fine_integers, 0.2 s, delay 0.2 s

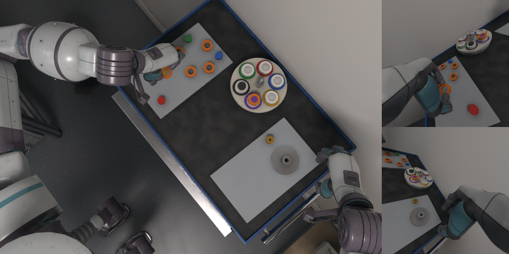R 771 -224 155, 1 0 -100, 82 57 1, 46, tips 21 25 153, 34 92 155, 9 91 155. L 638 282 72, 0 -1 -100, -100 -4 0, 15, tips 25 -32 134, 26 -81 135, 9 -54 79. Base. Camera 486 -25 1042, 10 13 -99, 77 -63 0
77063,-22445,15478,14463,27829,93,4646,2104,2454,15268,3386,9162,15506,928,9118,15472,63804,28198,7156,22599,-21786,140,1495,2452,-3244,13392,2574,-8115,13540,861,-5444,7920,0,0,0

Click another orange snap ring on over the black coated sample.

77023,-22492,15500,14463,27834,122,4686,2118,2428,15270,3388,9176,15503,925,9124,15468,70565,20521,8289,23007,-21473,48,66,2572,-5155,12569,2910,-6204,12616,861,-5603,7892,0,14,0
